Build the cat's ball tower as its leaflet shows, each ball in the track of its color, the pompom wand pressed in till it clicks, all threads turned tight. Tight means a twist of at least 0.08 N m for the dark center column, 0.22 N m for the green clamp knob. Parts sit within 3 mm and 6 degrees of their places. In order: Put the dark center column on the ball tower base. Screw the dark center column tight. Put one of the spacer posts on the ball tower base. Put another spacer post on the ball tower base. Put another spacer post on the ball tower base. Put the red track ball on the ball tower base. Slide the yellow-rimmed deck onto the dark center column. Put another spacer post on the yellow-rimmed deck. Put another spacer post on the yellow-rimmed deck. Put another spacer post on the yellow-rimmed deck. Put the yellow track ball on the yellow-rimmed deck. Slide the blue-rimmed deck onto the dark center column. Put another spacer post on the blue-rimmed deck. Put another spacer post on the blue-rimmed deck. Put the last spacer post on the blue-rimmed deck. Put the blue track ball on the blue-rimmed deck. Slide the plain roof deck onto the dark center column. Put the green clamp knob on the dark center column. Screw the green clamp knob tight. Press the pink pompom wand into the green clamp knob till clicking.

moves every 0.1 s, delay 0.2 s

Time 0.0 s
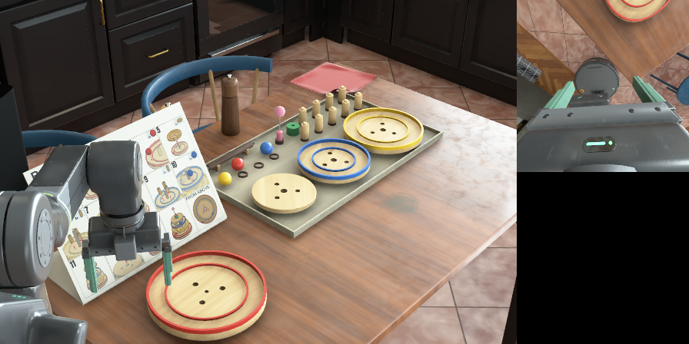C533 R447719504500600500599500515110e433628419

hold
R500500499500511500500
R500500499500527500500
R500499500500538500500
R500499500500541500500
R499500500500541500500
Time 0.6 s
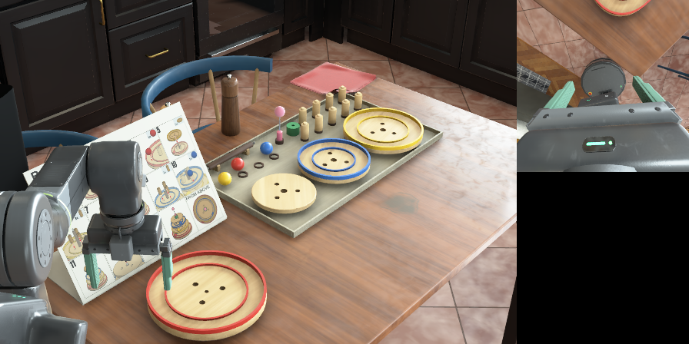C533 R448719504500600500599500489110e433628418

R499500499500541500500
R500500499500531500500
R500500499500514500500
R500500500
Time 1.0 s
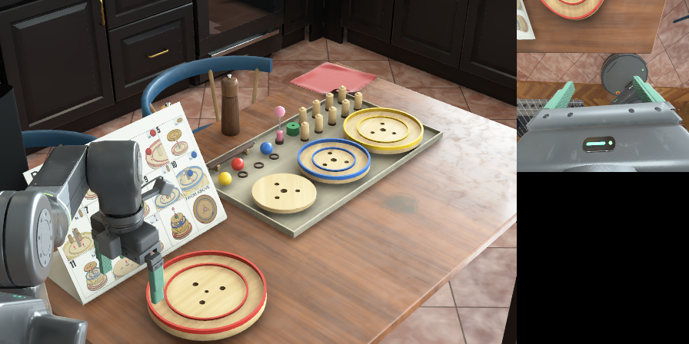C533 R447719504500600500575500434110e433628419

hold
hold
R500497499
R500491499e500492500
R500484500e500483500
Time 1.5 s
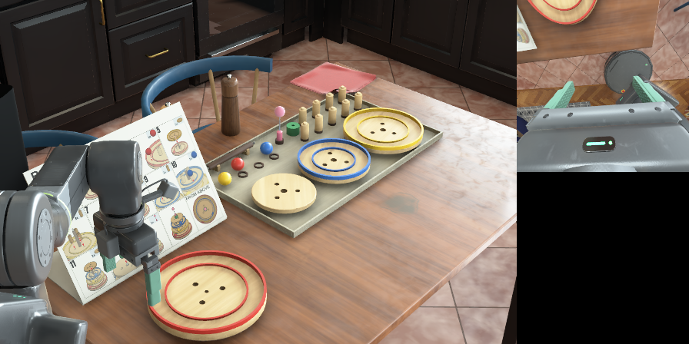C533 R447719504500600500571500430110e433628419

R500478500e500478500
R500473500e500478498
R499473500e500479498
R499478499e500480499
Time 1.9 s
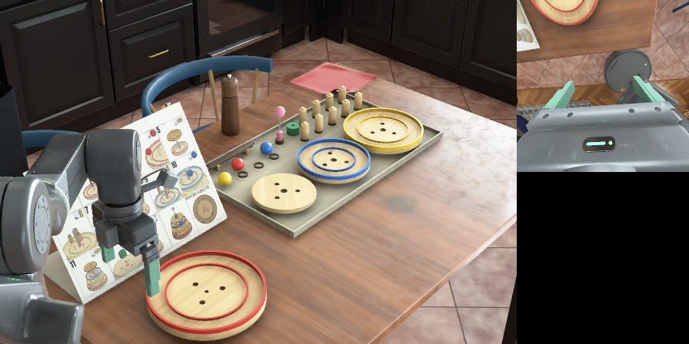C533 R448713504500600500571500430110e433622418

R500481499e500480500
R500481500e500480501
R500480500e500480501
R500481500e500480500
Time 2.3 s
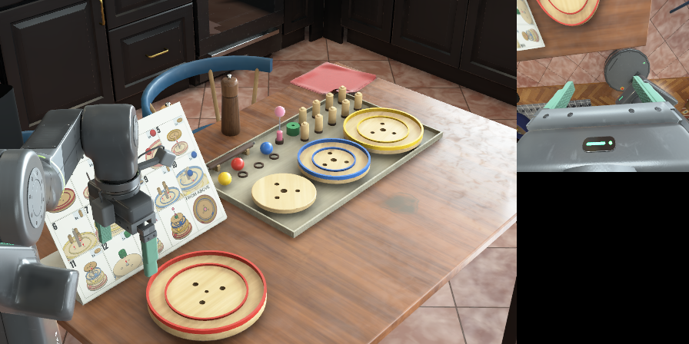C533 R447703504500600500571500430110e433613418

R500483499e500480501
R500490499e500483502
hold
hold
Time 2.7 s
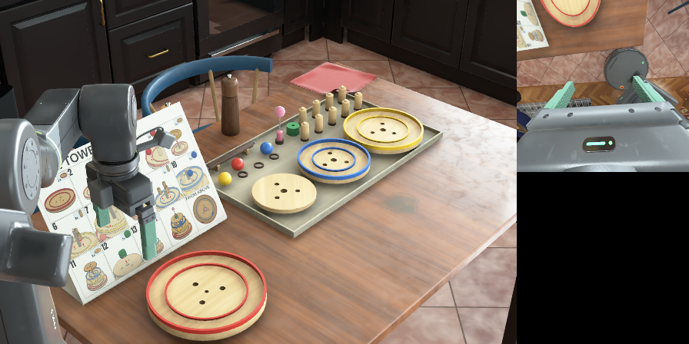C533 R447695504500600500571500430110e433605418

hold
hold
hold
B500498500
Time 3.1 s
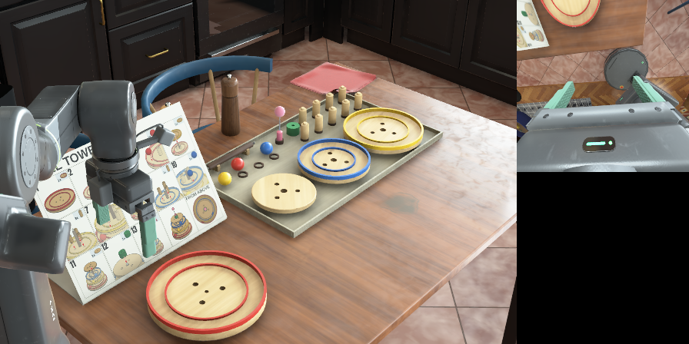C533 R448694504500600500571500430110e433603419

B500492500
R500499500 B499482500
B498471500
B498461500
